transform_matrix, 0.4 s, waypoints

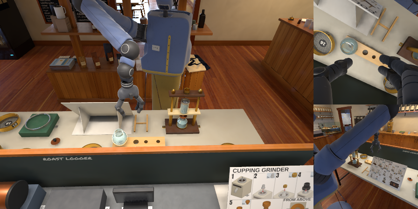R 810 -41 1087, 0 0 -100, -65 76 1, 64, tips 0 -44 177, 15 42 178, -15 43 178. Base. Camera 1481 268 1763, -74 -17 -65, -23 97 1
matrix: -0.760 -0.650 -0.005 0.810 -0.650 0.760 0.004 -0.041 0.001 0.006 -1.000 1.087; gripper: 0.064; thumb: 0.000 -0.044 0.177; index: 0.015 0.042 0.178; middle: -0.015 0.043 0.178
base: 0.000 0.000 0.000

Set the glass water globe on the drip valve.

matrix: -0.760 -0.650 0.001 0.857 -0.650 0.760 0.001 -0.107 -0.001 0.000 -1.000 1.024; gripper: 0.065
